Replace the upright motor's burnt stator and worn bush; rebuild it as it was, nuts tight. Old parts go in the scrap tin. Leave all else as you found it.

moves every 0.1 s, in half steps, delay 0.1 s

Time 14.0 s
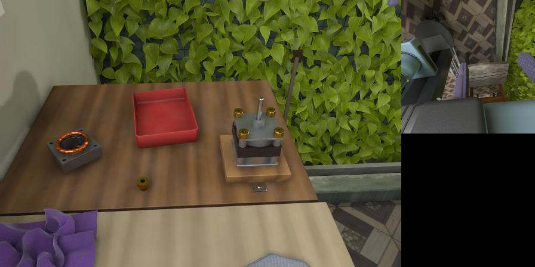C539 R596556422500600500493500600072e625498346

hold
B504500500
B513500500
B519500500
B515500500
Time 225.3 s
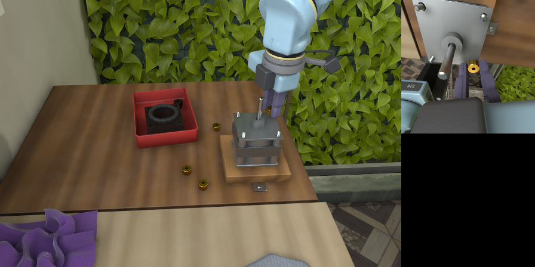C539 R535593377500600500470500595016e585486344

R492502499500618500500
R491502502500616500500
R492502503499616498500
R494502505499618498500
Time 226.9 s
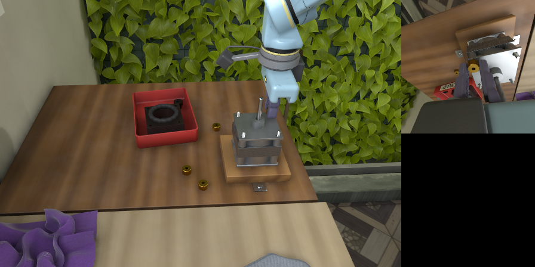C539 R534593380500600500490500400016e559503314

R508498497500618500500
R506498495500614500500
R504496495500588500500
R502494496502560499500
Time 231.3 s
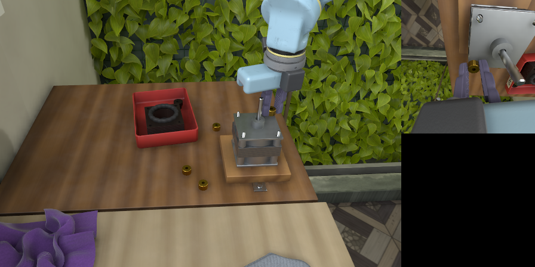C539 R536593379500600500404500472016e593488357

R498500494500608500500
R497500492500616500500
R495500494500618500500
R494500495502618499500
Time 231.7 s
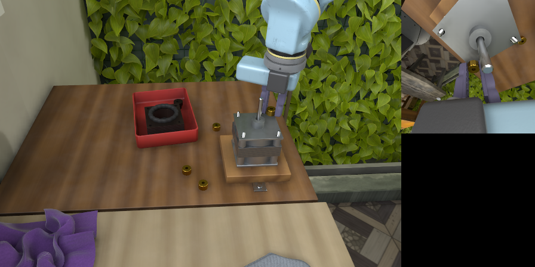C539 R536593377500600500413500549016e590487351

R494500495502618499500
R493500498500616500500
R492500499500616500500
R493500500500618500500
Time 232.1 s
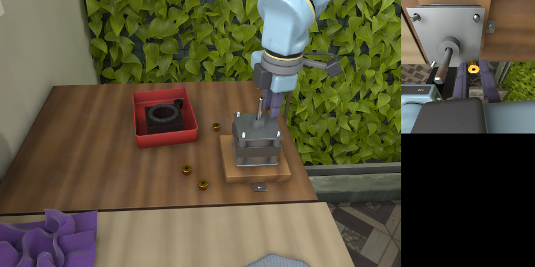C539 R534593376500600500482500598016e585487343

R491500502500618500500
R492500503500618500500
R494500505499618498500
R496500505499618498500
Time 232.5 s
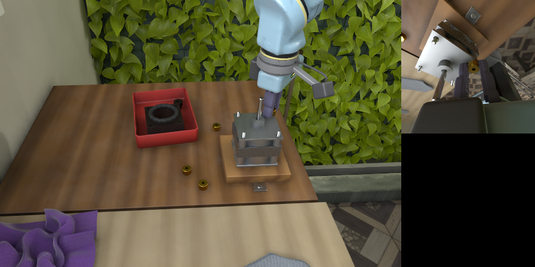C539 R533593377500600500565500576016e579488336

R498500507502618499500e466518461
R498500507502618499500
R500500507500616500500
R502500506500618500500
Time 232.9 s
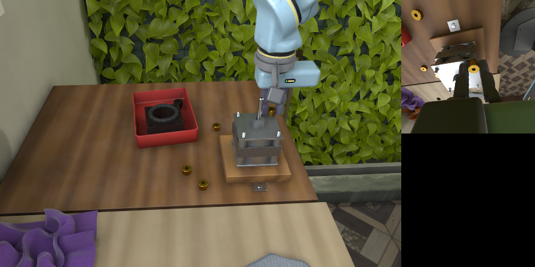C539 R532593379500600500600500497016e572492328

R504500505500616500500
R504500505500616500500
R505500504500618500500
R507500502500618500500
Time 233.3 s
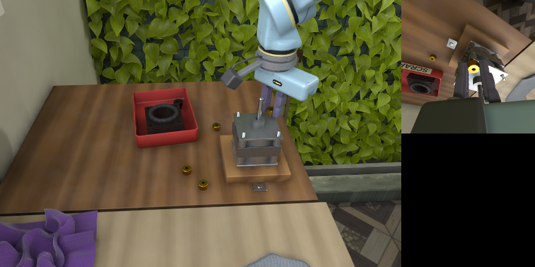C539 R533593380501600500561500421016e565496321

R507500500500616500500
R507500500500616500500
R506500498501618502500
R506500495501620502500
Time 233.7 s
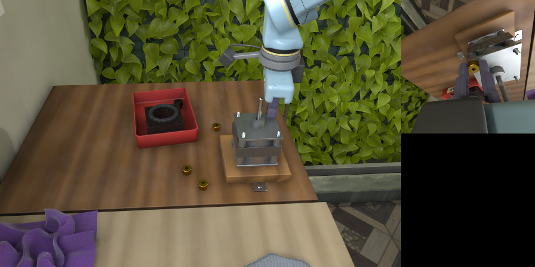C539 R535593380501600500478500402016e558504313

R505500494500616500500
R504500495500598500500e468552467
R502500496500576500500
R500500497500544500500
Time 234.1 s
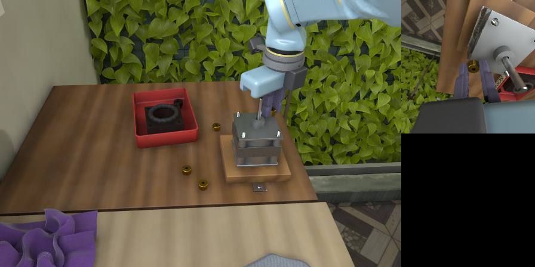C539 R536594379500600500415500447016e551514305

hold
R497500500500502500500
hold
R498500501500500500510
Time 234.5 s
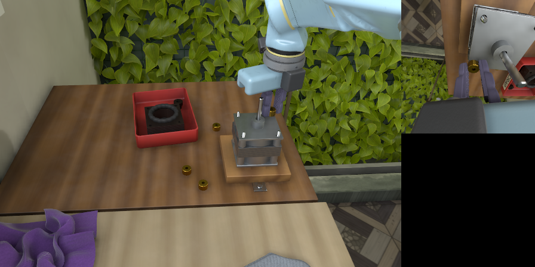C539 R536594379500600500409500460016e549518303

hold
R501500502500494500500
R502502503500472500500
R502502506500444500500
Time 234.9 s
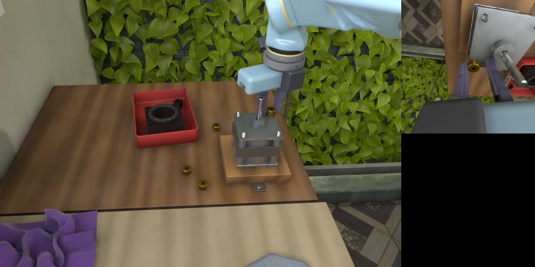C539 R536593379500600500410500456026e549517303

R499502508500414500500
R494500509500392500500
R490500507500384500500
R489500506500382500500
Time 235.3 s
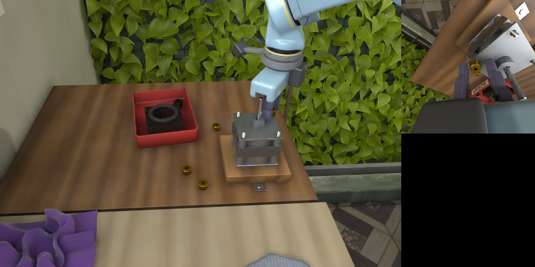C539 R535594381500600500458500409026e554509309

R488500501500384500500
R489498498499382498500
R489498496499384498500
R488500494500382500500
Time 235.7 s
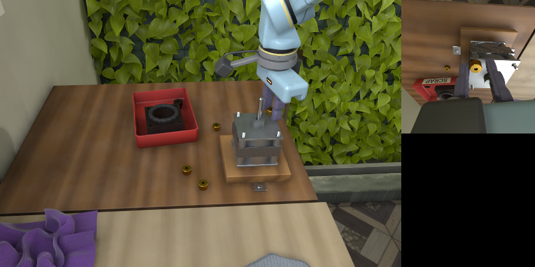C539 R533594381501600500543500410026e561500318

R491500492498382501500
R494500489500384500500
R496500488500384500500
R499500486500384500500
